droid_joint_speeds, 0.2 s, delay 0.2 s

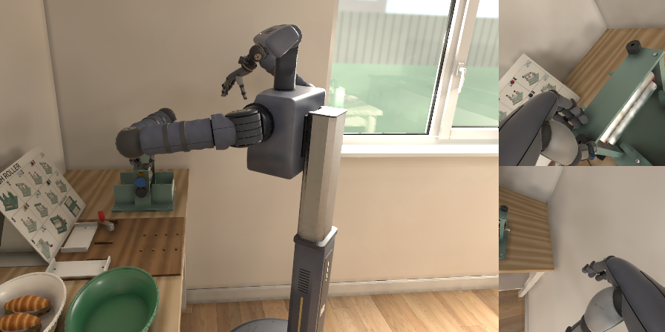R joints 80 73 -42 120 -100 98 -139, 456 -340 415, 0 0 -100, 100 0 0, 96, tips 15 -12 123, 21 106 124, 4 106 125, -13 107 122, -28 104 102. L joints 79 36 -84 107 44 -90 87, 572 131 197, 0 1 -100, -96 -29 0, 30, tips 17 -24 125, 21 -69 125, 5 -69 125, -12 -70 122, -28 -72 110. Torso joints 818. Base. Camera -500 1187 731, 46 -82 -34, -86 -50 4

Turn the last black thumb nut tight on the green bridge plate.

[0.00, -0.03, -0.01, -0.02, -0.02, 0.00, 0.00, 0.00, 0.000, 0.000, 0.000, 0.000, 0.000, 0.000, 0.000, 0.000, 0.000, 0.000, 0.000, 0.000, 0.000, 0.000, 0.000, -0.01, -0.31, 0.01, -0.12, 0.04, -0.54, 0.69, 0.69, 0.000, 0.000, 0.000, 0.000, 0.000, 0.000, 0.000, 0.000, 0.000, 0.000, 0.000, 0.000, 0.000, 0.000, 0.000, -0.002, 0.000, 0.000, 0.01]
